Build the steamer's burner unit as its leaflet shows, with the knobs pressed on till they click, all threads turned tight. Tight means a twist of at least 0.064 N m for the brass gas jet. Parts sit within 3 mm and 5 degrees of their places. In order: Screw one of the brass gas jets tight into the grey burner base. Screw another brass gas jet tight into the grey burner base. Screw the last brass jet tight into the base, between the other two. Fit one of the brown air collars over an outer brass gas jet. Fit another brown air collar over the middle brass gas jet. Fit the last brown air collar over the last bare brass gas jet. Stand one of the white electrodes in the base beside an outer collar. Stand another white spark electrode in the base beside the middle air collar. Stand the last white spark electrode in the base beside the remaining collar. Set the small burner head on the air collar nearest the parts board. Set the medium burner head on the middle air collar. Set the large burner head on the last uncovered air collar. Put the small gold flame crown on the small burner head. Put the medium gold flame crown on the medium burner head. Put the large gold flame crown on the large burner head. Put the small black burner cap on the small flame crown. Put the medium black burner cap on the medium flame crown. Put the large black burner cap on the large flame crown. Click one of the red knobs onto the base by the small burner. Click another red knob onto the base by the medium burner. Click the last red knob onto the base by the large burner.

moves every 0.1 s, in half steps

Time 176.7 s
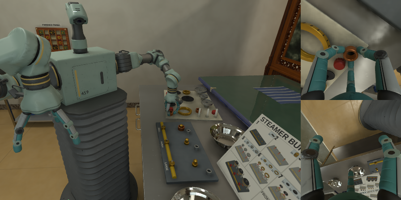C527 R433579352500600500572500569142t500418647i571541647m429541647e371545331 L538650508500600500453500412035t500525647i523487647m477487647e513574571

Lt500494497i492505496m509505496
Lt500489495i486508493m514508493
Lt500487495i484509492m516510492
L497482499
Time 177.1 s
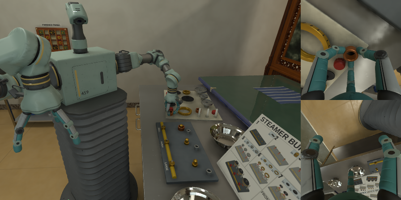C527 R433579353500600500572500569142t500418647i571541647m429541647e371545331 L538650508500600500453500412032t500524646i521488646m479488646e513574571

L499456498m515509493
L502434472t500488495
L510426431
L519434385
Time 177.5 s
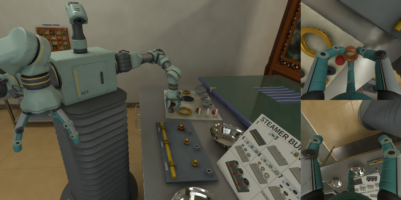C527 R432579353500600500572500569142t500418647i571541647m429541647e371545331 L539642502500600500453500412032t500524646i521488646m479488646e515572570

L525448351
L528462334
L529470327
L527474326e617442321
